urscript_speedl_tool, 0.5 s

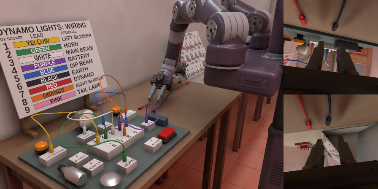R 236 407 1500, 31 58 76, -93 -1 38, 32. L 59 406 1067, -38 56 -73, 89 -1 -46, 31. Base. Camera 468, 0 34 94, 100 0 0

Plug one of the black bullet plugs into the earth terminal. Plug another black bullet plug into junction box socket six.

speedl(in_tool([0.012, 0.003, 0.008, 0.07, 0.00, 0.05]), a=5) # right
rq_move(167) # right
speedl(in_tool([0.011, 0.003, 0.010, 0.00, 0.00, 0.00]), a=5) # left
rq_move(170) # left
set_base([0.000, 0.000, 0.000])
